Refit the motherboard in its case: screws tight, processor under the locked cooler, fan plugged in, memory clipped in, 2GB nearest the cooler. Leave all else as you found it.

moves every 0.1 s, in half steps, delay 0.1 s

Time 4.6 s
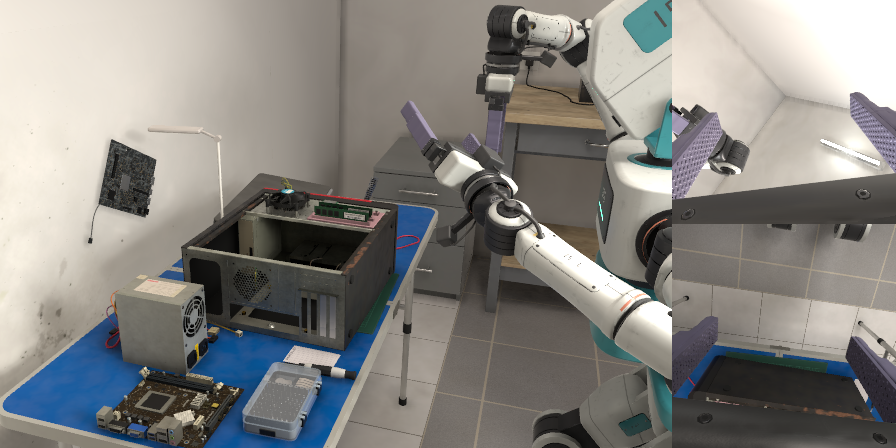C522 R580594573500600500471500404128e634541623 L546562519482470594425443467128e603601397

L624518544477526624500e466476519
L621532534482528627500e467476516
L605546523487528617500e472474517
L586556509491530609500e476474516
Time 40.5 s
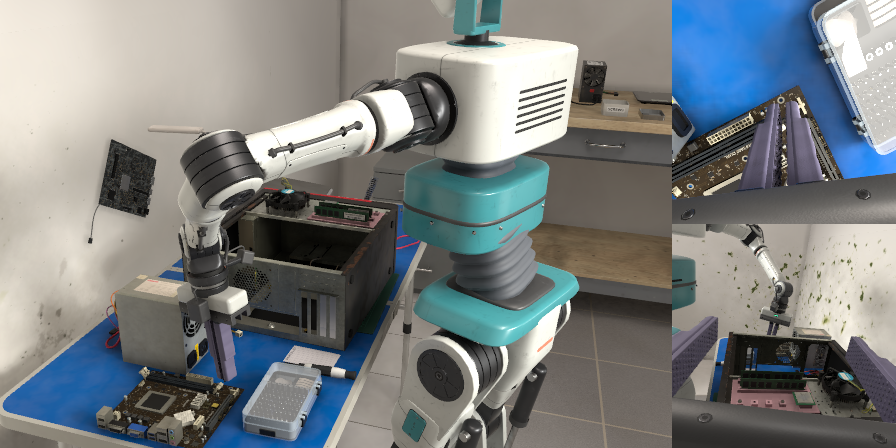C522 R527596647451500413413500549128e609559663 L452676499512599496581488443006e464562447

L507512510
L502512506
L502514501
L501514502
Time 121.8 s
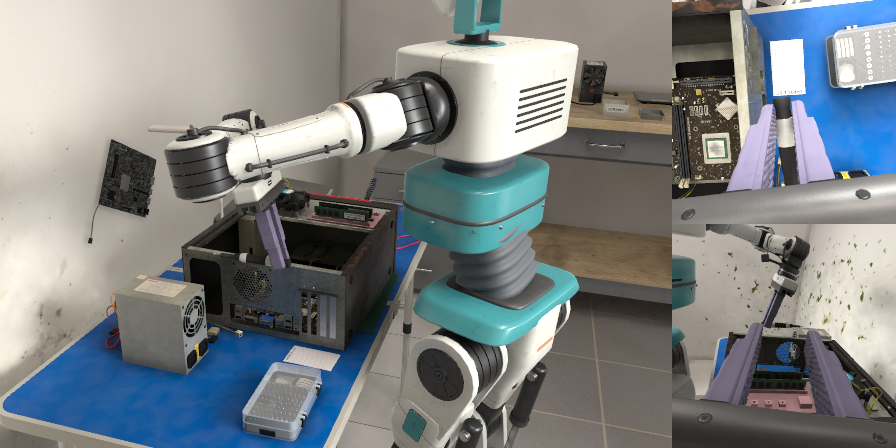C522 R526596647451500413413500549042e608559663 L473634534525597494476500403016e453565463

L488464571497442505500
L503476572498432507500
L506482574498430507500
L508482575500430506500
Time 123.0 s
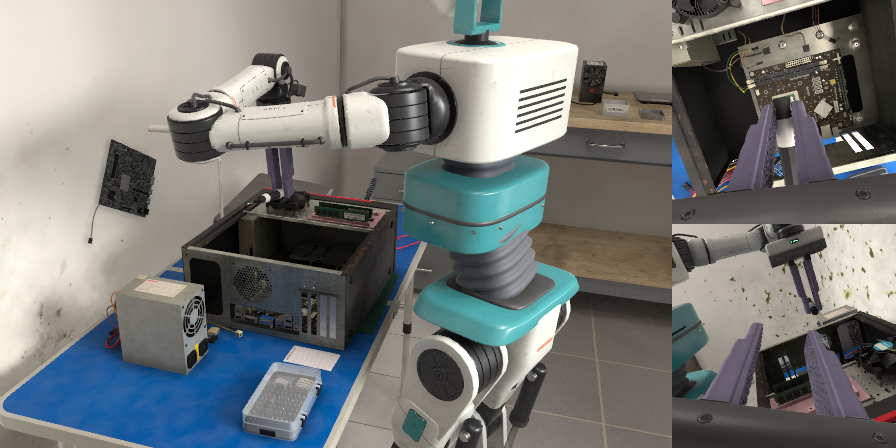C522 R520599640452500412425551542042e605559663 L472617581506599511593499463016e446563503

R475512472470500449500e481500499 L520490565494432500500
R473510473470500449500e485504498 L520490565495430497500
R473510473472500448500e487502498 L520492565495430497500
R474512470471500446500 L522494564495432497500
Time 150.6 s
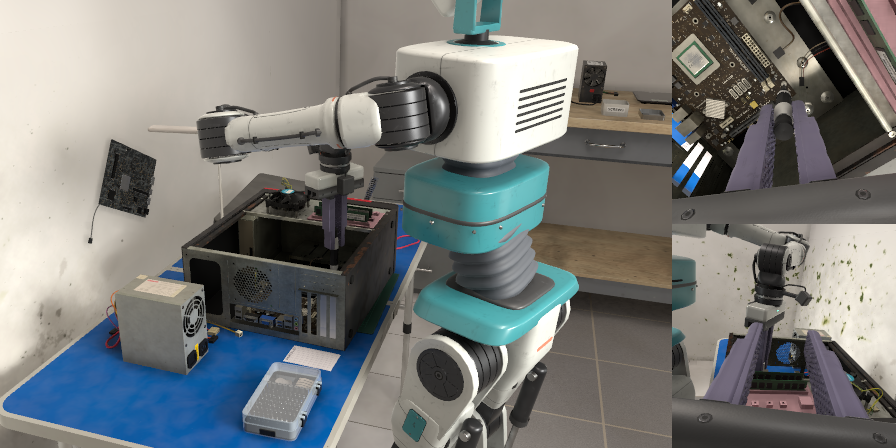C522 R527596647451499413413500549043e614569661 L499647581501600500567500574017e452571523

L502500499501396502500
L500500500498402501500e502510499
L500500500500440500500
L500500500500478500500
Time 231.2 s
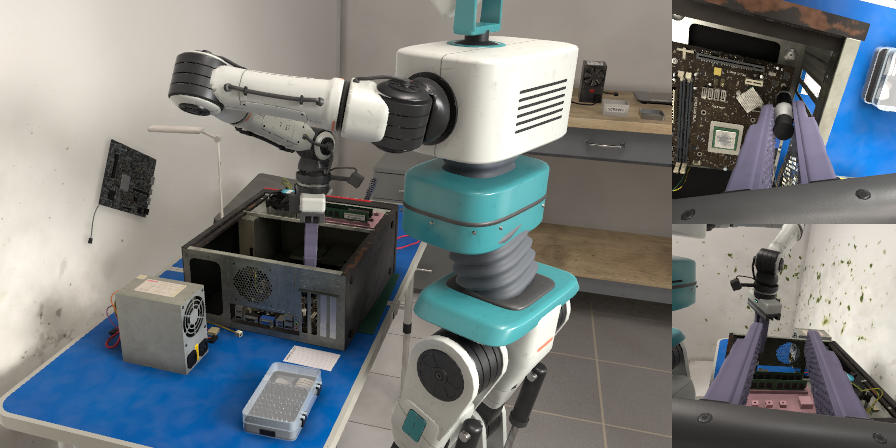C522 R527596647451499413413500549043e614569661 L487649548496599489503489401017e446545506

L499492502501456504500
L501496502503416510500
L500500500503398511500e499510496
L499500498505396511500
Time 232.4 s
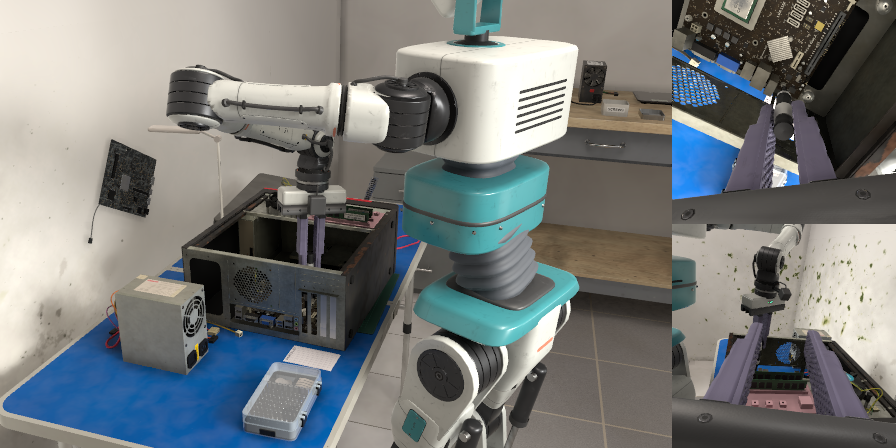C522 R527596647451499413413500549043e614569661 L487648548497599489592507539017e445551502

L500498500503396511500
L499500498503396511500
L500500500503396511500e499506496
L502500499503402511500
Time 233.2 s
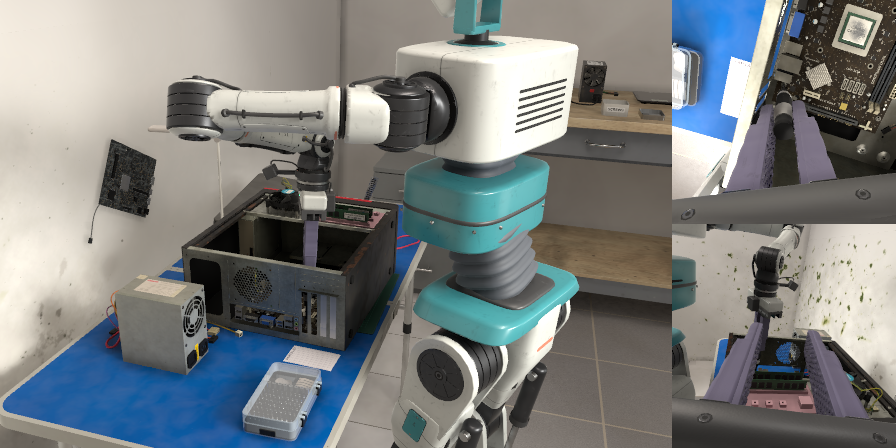C522 R527596647451499413413500549043e614569661 L486648548496599490490510599017e445555500

L501502502
hold
L500504500
L500506500
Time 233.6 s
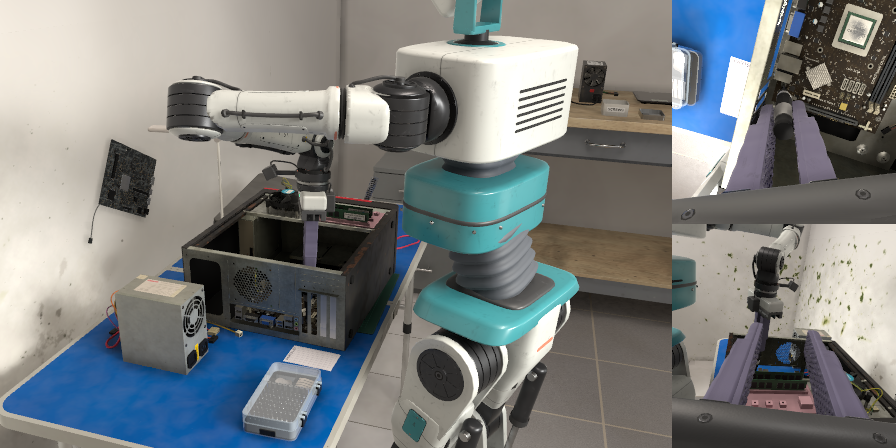C522 R527596647451499413413500549043e614569661 L486648548496599490490510599017e445555500

L500506500
L498504501499506498500
L498502501498544494500
L500502500498584492500e500486506
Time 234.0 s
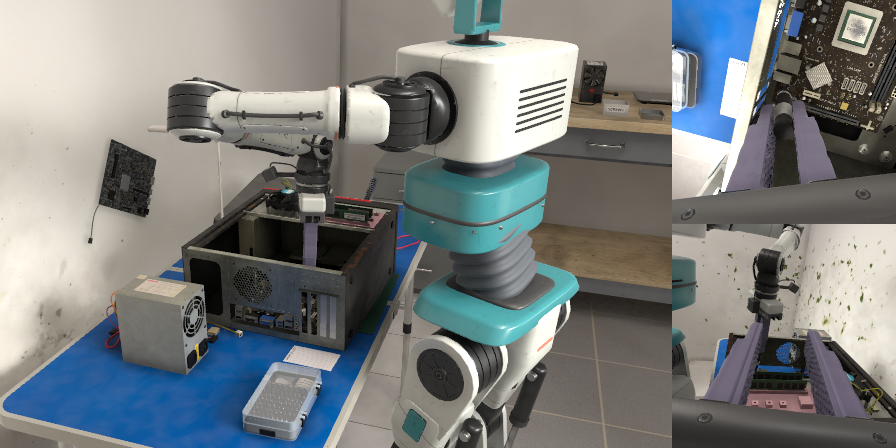C522 R527596647451499413413500549043e614569661 L486649548497599489496511599017e445555500

L500502500497602490500
L498502501497604489500
L498502501497604489500
L499502498499604490500e502484508
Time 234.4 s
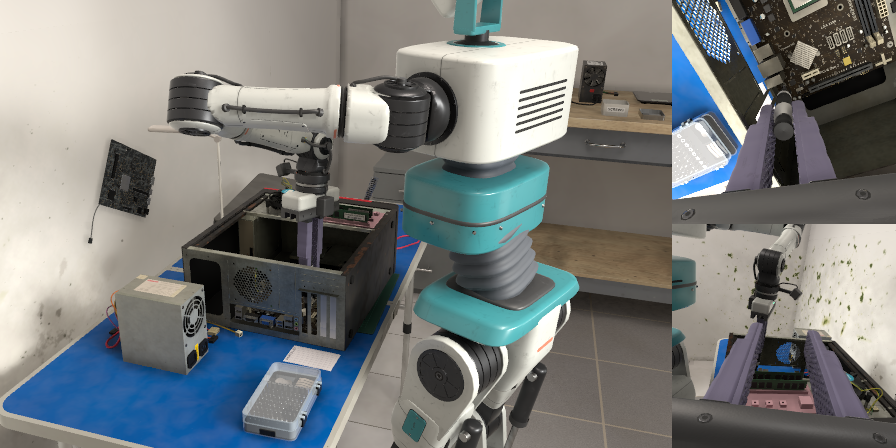C522 R527596647451499413413500549043e614569661 L486649548497599489566510574017e445553502

L500502500499604490500
L502502501497606490500
L499502502497606489500
L501502502497604489500e499486502
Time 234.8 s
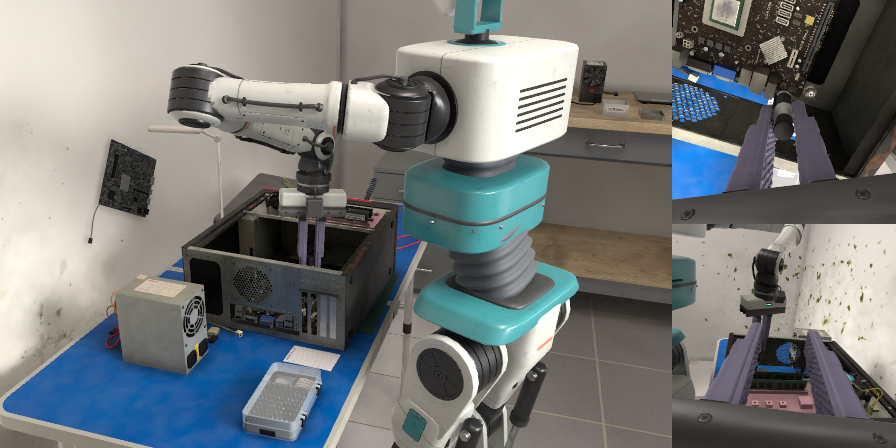C522 R527596647451499413413500549043e614569661 L487649548496599489600504504017e446550504

L500502500498604488500
L500502500498606488500
L499502498498604488500e504486505
L501502502497604489500
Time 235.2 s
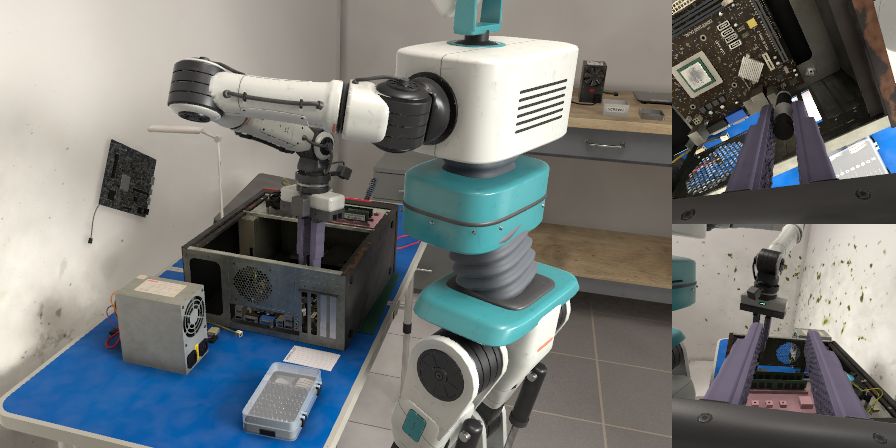C522 R527596647451499413413500549043e614569661 L487649548497599489572495431017e446548505

L501502502497606489500
L499502498499598490500e500510494
L499502498500560494500
hold
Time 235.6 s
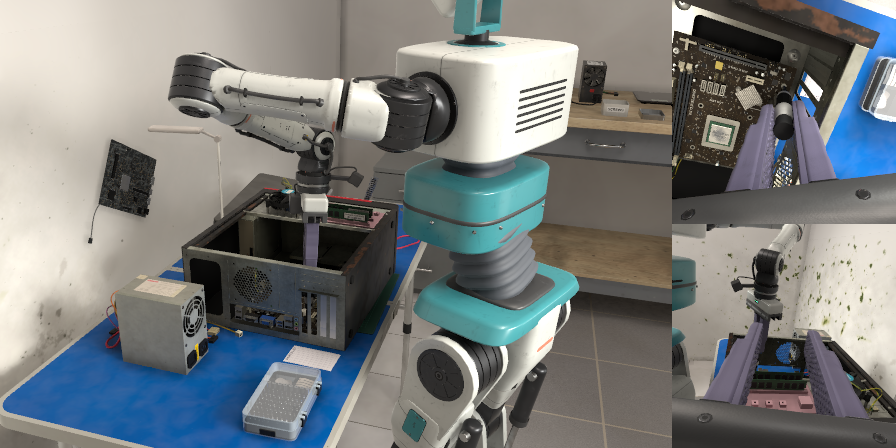C522 R527596647451499413413500549043e614569661 L487649548496599489507490401017e446546505

hold
L500502500500500500500
hold
hold
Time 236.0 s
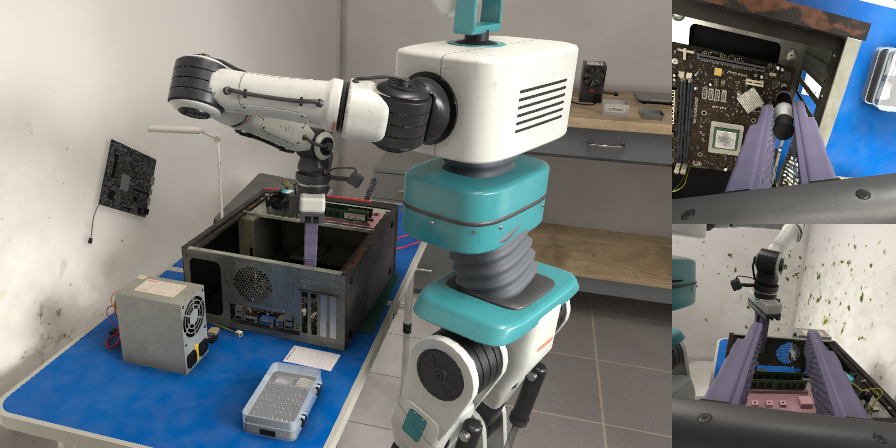C522 R527596647451499413413500549043e614569661 L487649548496599489503489401017e446547505

hold
hold
hold
L498502501
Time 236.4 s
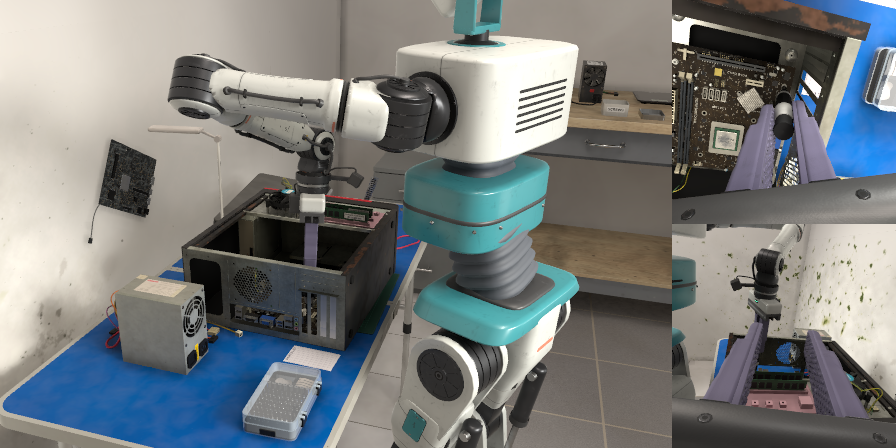C522 R527596647451499413413500549043e614569661 L487649548497599489503489401017e446547505

L498500501
L500494500
L501490502501486502500
L499494502502446506500
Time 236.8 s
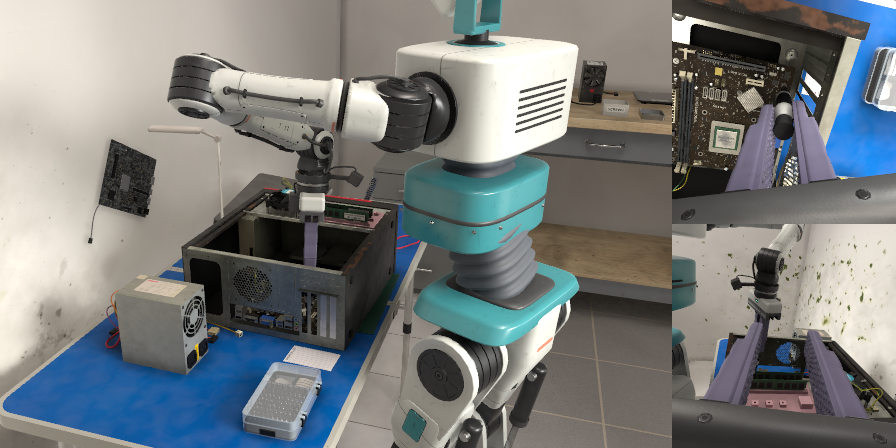C522 R527596647451499413413500549043e614569661 L487648548497599489505489401017e446546505

L499498502503410510500
L500500500503398511500
L500500500503396511500
L501500502503396511500
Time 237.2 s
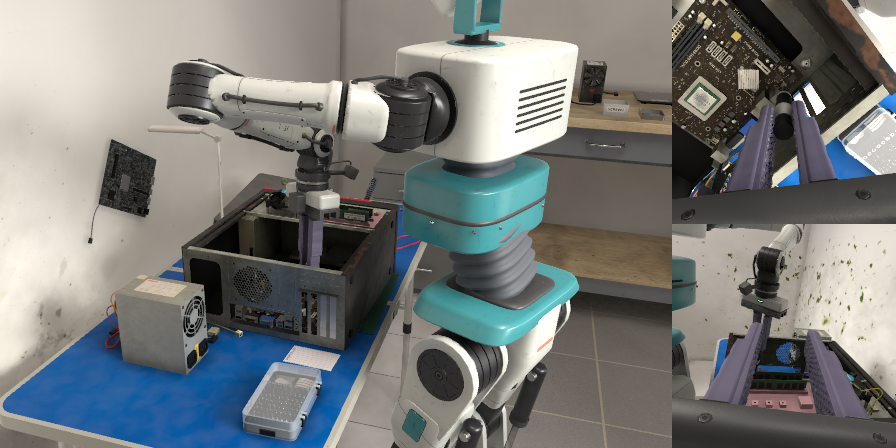C522 R527596647451499413413500549043e614569661 L487648548497599489565494424017e446549504

L500500500503396511500e498506494
L500500500503396511500
L500500500503396511500
L498500501503396511500
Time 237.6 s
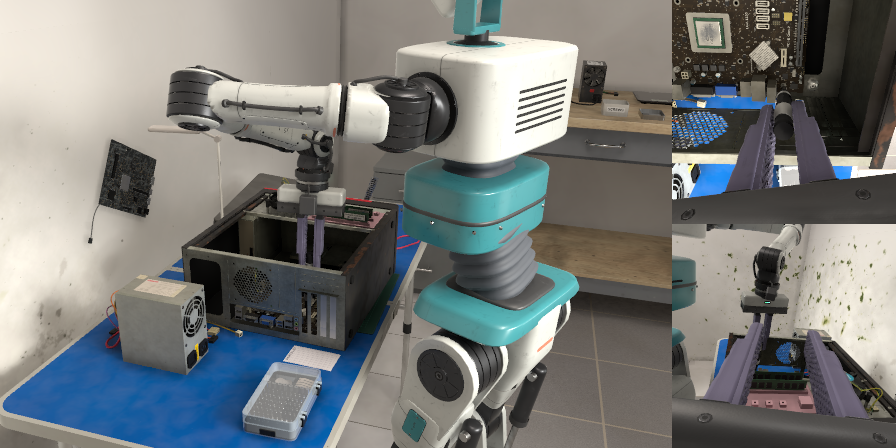C522 R527596647451499413413500549043e614569661 L487648549497599489600502494017e445551502

L500500500504396513500e499512496
L502500499504394513500
L499500498503394511500e500508494
L499500498503396511500
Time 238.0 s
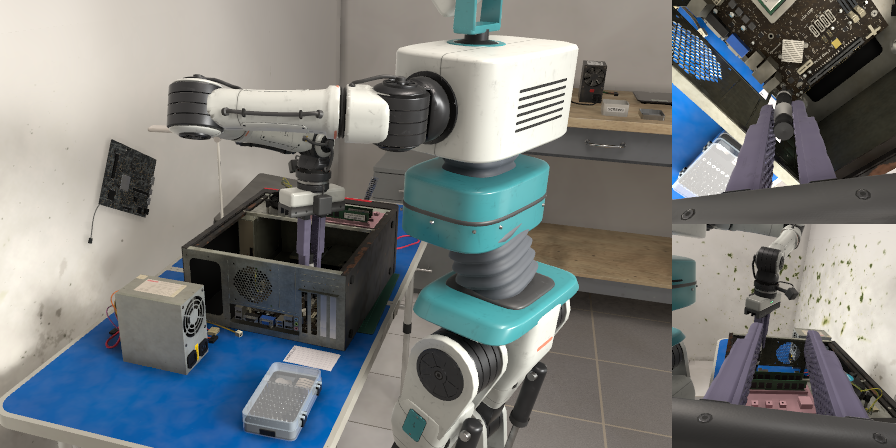C522 R527596647451499413413500549043e614569661 L487648548496599489573510567017e445554501

L500498500503396511500
L500500500503396511500e498508494
L498500501503408510500
L500500500502448506500
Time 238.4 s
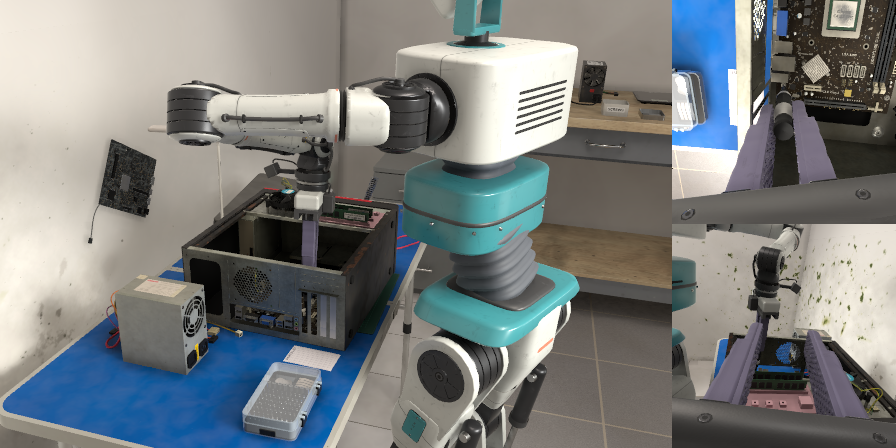C522 R527596647451499413413500549043e614570661 L486648548496599489504511599017e445556500

hold
hold
hold
L499502498
L499506498
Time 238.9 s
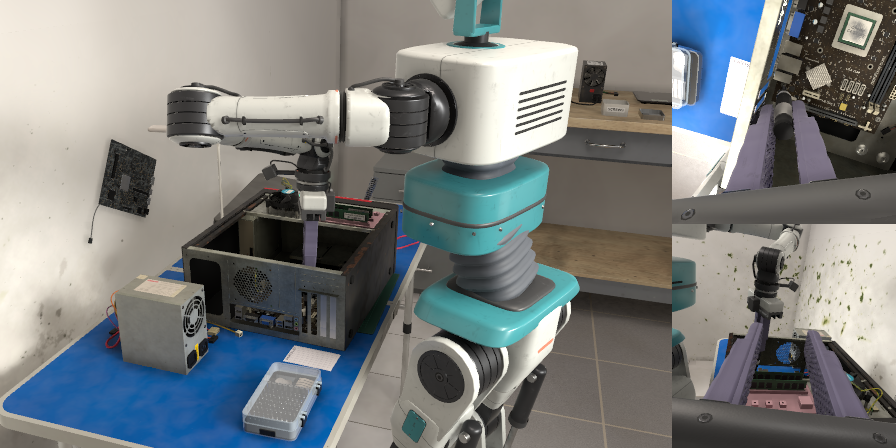C522 R527596647451499413413500549043e614570661 L486648548496599489489510599017e445557499

L499506498
L500504500
L500504500500506500500
L498504501498544494500
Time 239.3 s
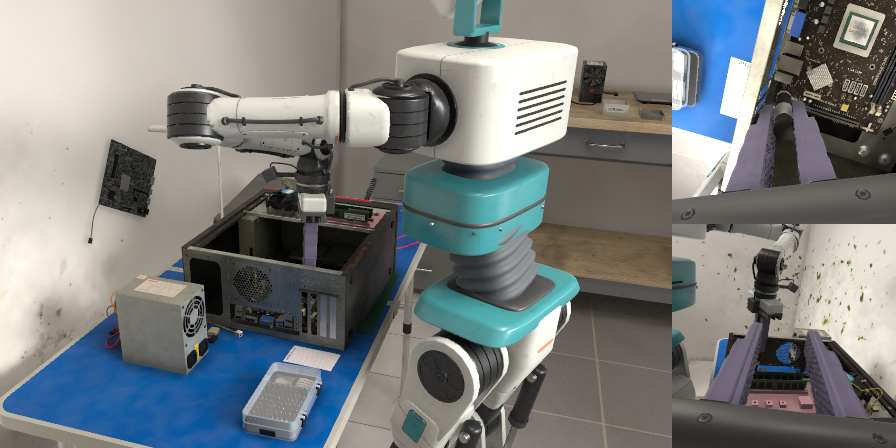C522 R527596647451499413413500549043e614570661 L486649548496599489490510599017e445558499

L500502500497584490500e499486504
L501502502497602489500
L501504502497606489500
L501502502497604489500
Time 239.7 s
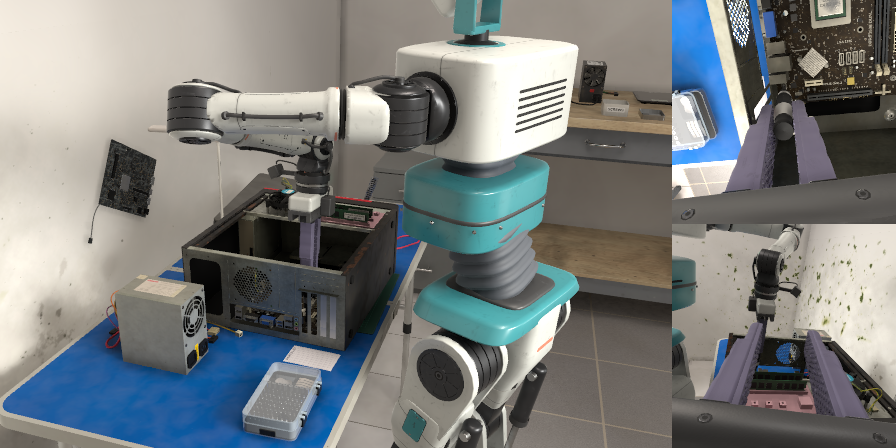C522 R527596647451499413413500549043e614569661 L486649548497599489541512590017e445556500

L500502500498604488500e501486504
L500502500498604488500
L500502500498604488500
L501504502497606489500e500488508
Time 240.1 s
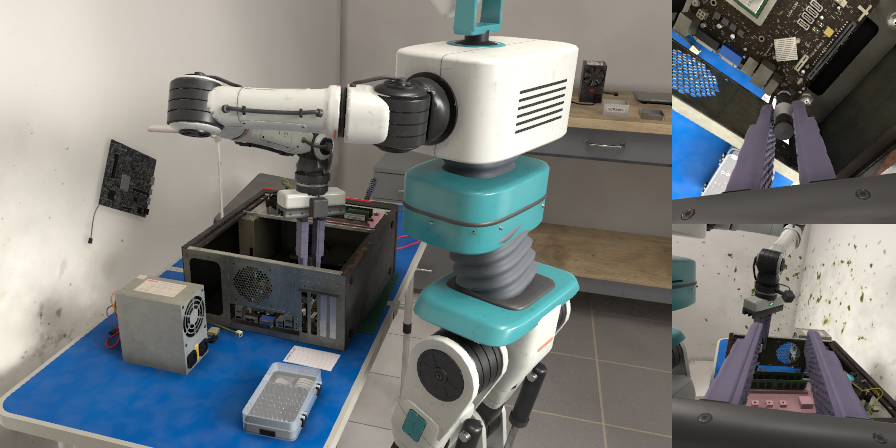C522 R527596647451499413413500549043e614569661 L486649548497599489594507533017e445553502

L500502500497606489500
L499502498498604488500e504486507
L499502498498604488500
L500504500497606489500
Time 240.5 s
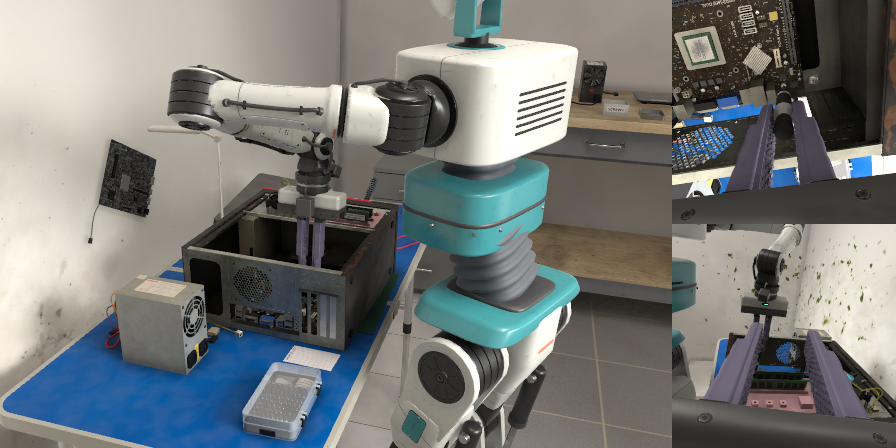C522 R527596647451499413413500549043e614570661 L487649548497599489590498456017e446550503

L500504500497606489500e500486508
L500502500497604489500
L502502499497596490500
L502502499498560494500
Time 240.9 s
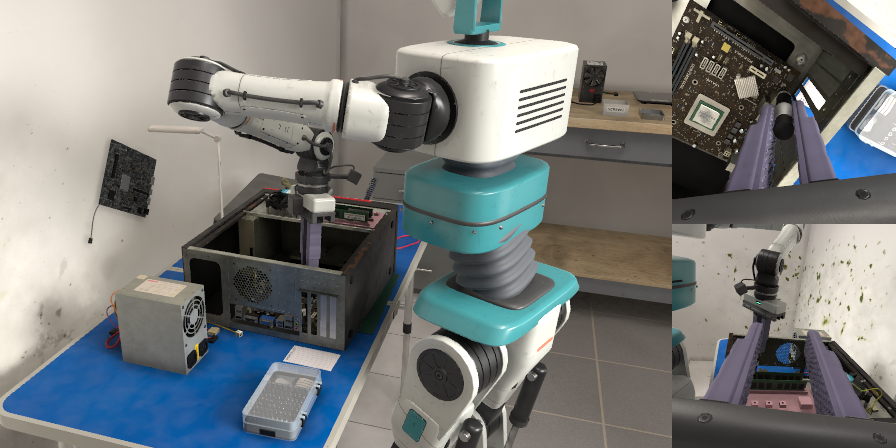C522 R527596647451499413413500549043e614569661 L487649548497599489530490405017e446547505

L499502498501522498500
hold
hold
hold
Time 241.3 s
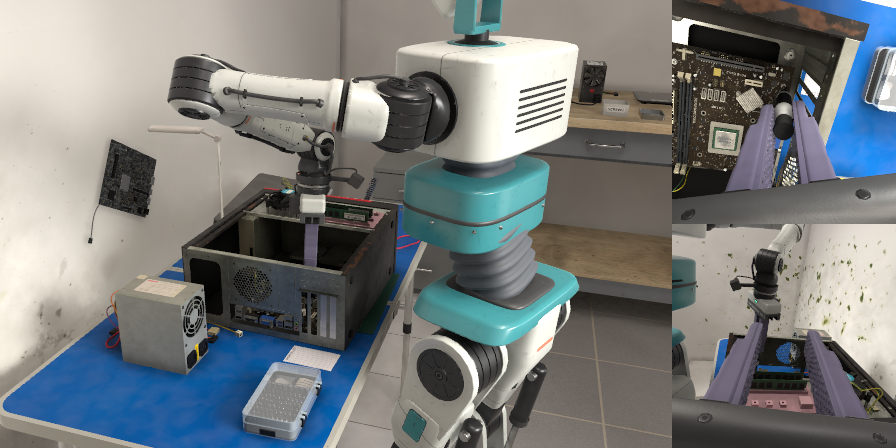C522 R527596647451499413413500549043e614569661 L487649548496599490503490401017e446547505

hold
hold
hold
L501496502
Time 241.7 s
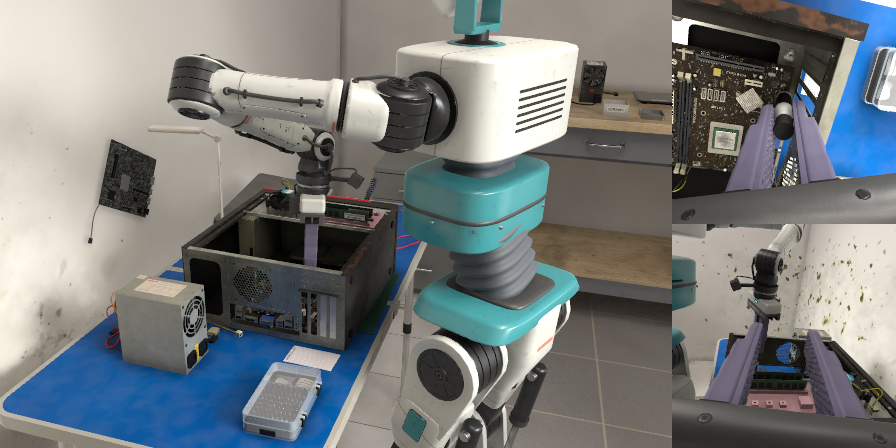C522 R527596647451499413413500549043e614569661 L487649548496599489503490401017e446547505

L499490504500492500500
L499492502501454504500
L500496500503414510500e499502496
L501500502503398511500
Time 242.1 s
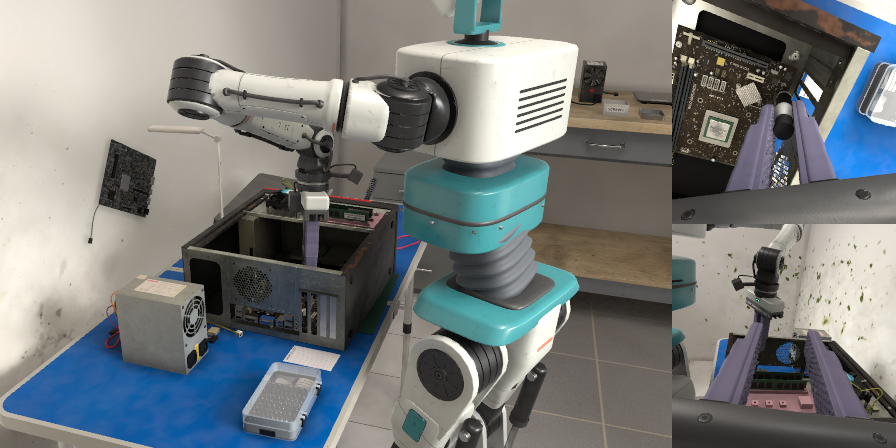C522 R527596647451499413413500549043e614569661 L487648548497599489527490404017e446547504

L501500502503396511500
L500500500503396511500
L499500502503396511500e499510496
L498500501503396511500
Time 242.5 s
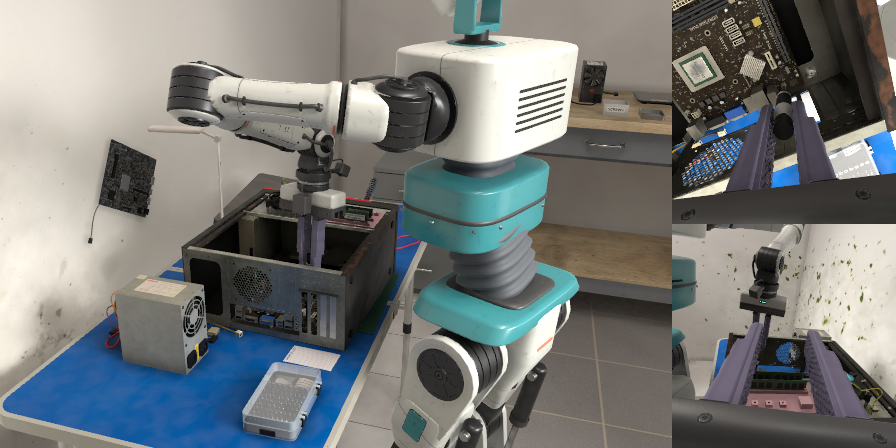C522 R527596647451499413413500549043e614569661 L487648548496599489588498452017e446549503

L500500500503396511500e498508492
L500500500503396511500
L498500501503396511500
L498500501503396511500e501510496
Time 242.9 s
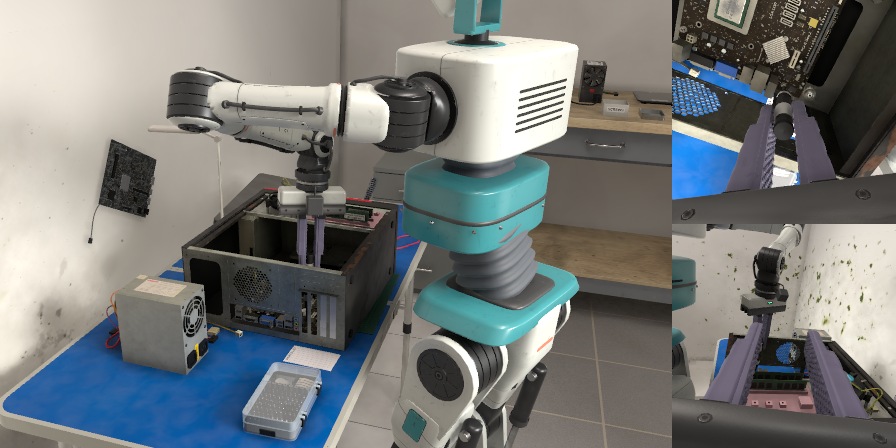C522 R527596647451499413413500549043e614569661 L487648548497599489595506529017e445551502

L502500499504396513500
L499498498503396511500
L499498498503394511500e497508490
L499500498503394511500
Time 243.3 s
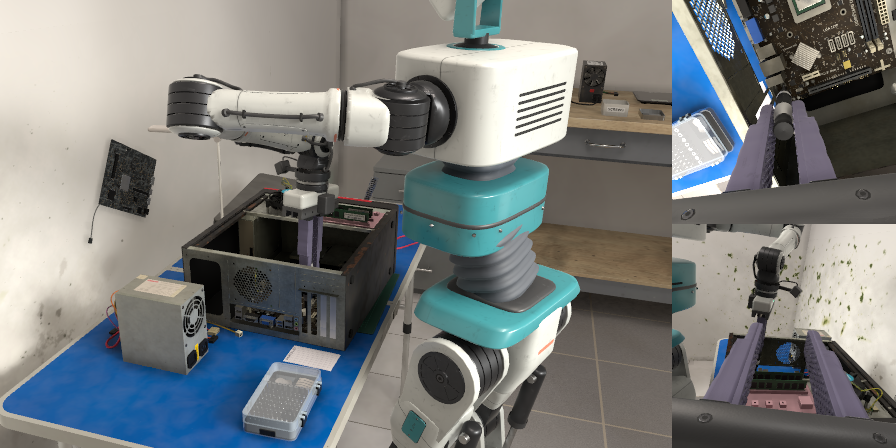C522 R527596647451499413413500549043e614570661 L486648548497599489545511589017e445554500

L501500502503404511500
L500502500502440506500
hold
hold
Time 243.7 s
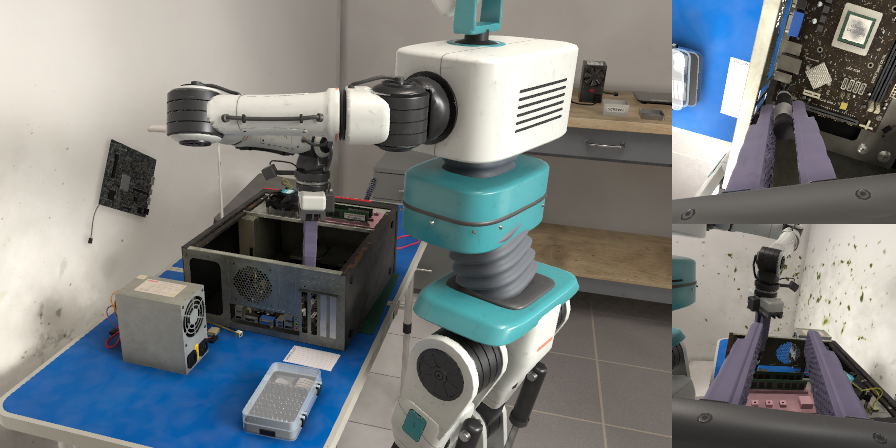C522 R527596647451499413413500549043e614569661 L486648548497599489490510599017e445557499

L500500500500500500500
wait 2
L498502499
L498504499
L499506498
L500504500
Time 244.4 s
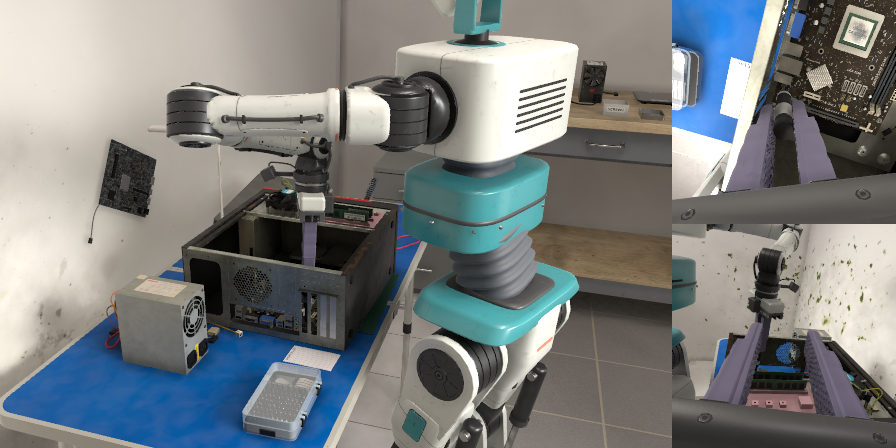C522 R527596647451499413413500549043e614569661 L486649548497599489490510599017e445557499

L502504499500506500500
L502504499499544496500e501492510
L500502500497584490500
L500502500497602489500
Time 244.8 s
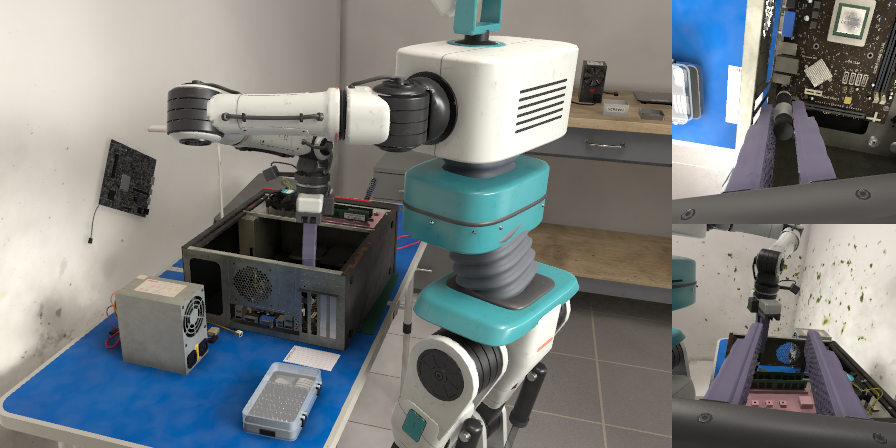C522 R527596647451499413413500549043e614569661 L486649548496599489512511599017e445556500

L502504499497606489500e502484512
L502504499497606489500
L502502499497606489500
L502502499497606489500
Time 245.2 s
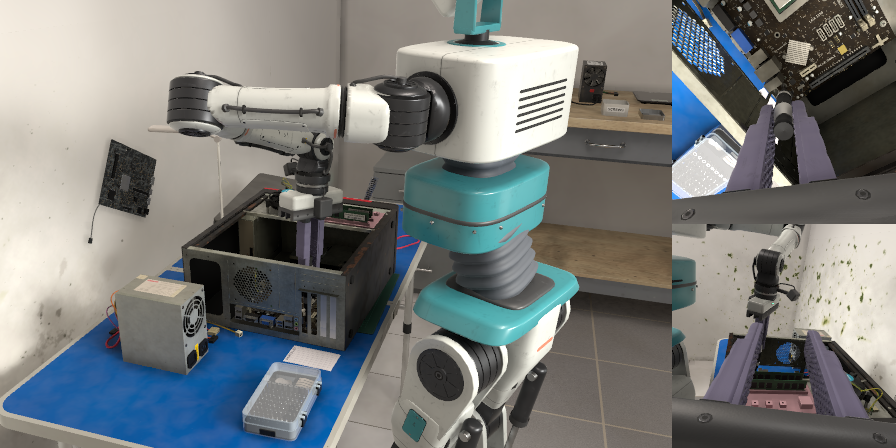C522 R527596647451499413413500549043e614569661 L486649548496599489580509560017e445553501

L502504499497606489500e500484508
L502502499497604489500
L499502498497604489500
L501504498497606489500
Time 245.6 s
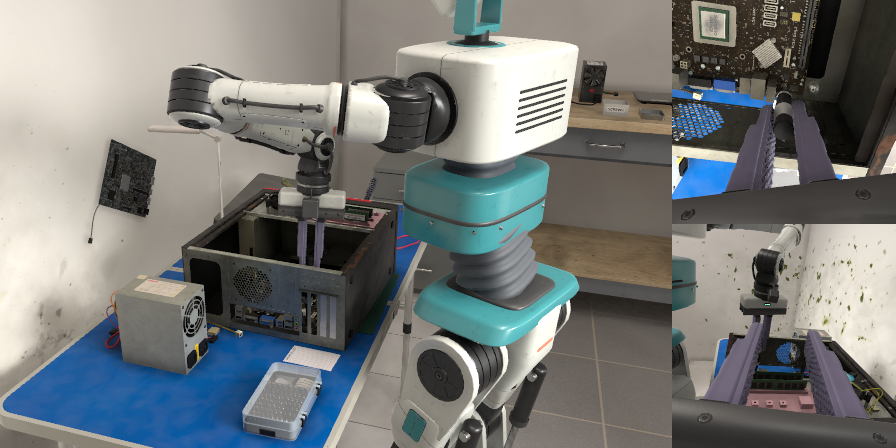C522 R527596647451499413413500549043e614569661 L487649548496599490599502484017e445550503

L501504502495604489500e498488509
L500502500495604489500
L499502498497604489500e505486509
L499502498497604489500
